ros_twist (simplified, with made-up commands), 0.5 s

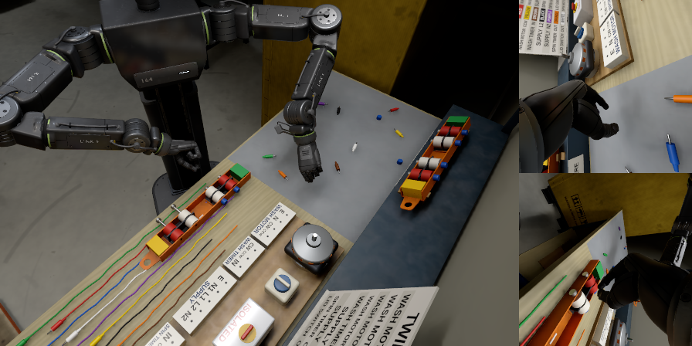R 401 6 971, 50 29 -82, -50 87 0, 0, tips 11 32 102, 16 42 105, 5 37 55, -8 34 49, -18 34 45. L 521 331 940, 2 40 -92, -90 41 16, 18, tips 13 -18 104, 13 -61 105, 5 -36 62, -8 -34 55, -18 -32 50. Base. Camera 1046 -38 1748, -57 22 -79, 35 94 1

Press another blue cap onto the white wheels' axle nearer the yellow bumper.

right_twist: {linear: {x: 0.000, y: 0.000, z: 0.000}, angular: {x: 0.00, y: 0.00, z: 0.00}}
right_gripper: {position: 0.000}
right_thumb: {thumb_x: 0.003, thumb_y: 0.015, thumb_z: -0.005}
right_index: {index_x: 0.001, index_y: -0.016, index_z: -0.006}
right_middle: {middle_x: 0.000, middle_y: 0.001, middle_z: -0.001}
right_ring: {ring_x: 0.000, ring_y: 0.002, ring_z: -0.004}
right_little: {little_x: -0.001, little_y: 0.000, little_z: -0.001}
left_twist: {linear: {x: 0.021, y: 0.236, z: -0.019}, angular: {x: 0.37, y: -0.16, z: 0.48}}
left_gripper: {position: 0.018}
left_thumb: {thumb_x: 0.000, thumb_y: 0.000, thumb_z: 0.000}
left_index: {index_x: 0.000, index_y: 0.000, index_z: 0.000}
left_middle: {middle_x: 0.000, middle_y: 0.000, middle_z: 0.000}
left_ring: {ring_x: 0.000, ring_y: 0.000, ring_z: 0.000}
left_little: {little_x: 0.000, little_y: 0.000, little_z: 0.000}
cmd_vel: {linear: {x: 0.000, y: 0.000}, angular: {z: 0.000}}
